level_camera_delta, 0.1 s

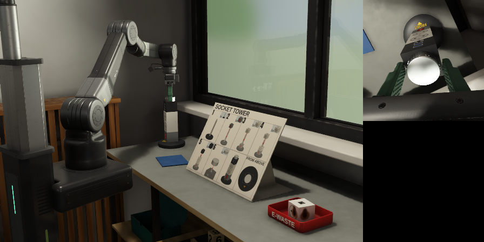R -64 336 2126, 0 100 0, -5 0 100, 57. Base. Camera 575, -1 21 98, 100 2 0

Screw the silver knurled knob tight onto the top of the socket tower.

R500500499500447500500 B500500500
